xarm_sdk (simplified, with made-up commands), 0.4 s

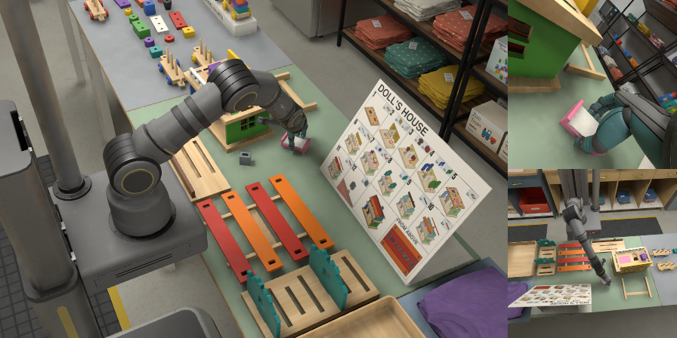R 563 179 23, 0 0 -100, 81 59 0, 38, tips 13 12 105, 20 63 105, 5 62 105. Base. Camera -86 -856 1103, 32 64 -70, 90 -44 0
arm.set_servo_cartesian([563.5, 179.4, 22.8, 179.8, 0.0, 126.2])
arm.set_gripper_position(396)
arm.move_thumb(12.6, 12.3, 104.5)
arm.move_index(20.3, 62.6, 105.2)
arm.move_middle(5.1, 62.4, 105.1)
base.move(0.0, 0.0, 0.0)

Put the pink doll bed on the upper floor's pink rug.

arm.set_servo_cartesian([556.3, 188.1, 117.8, 180.0, 0.2, 124.6])
arm.set_gripper_position(237)
arm.move_thumb(13.3, 24.2, 102.8)
arm.move_index(19.8, 57.3, 104.4)
arm.move_middle(4.9, 56.0, 103.5)
base.move(0.0, -0.1, 0.0)
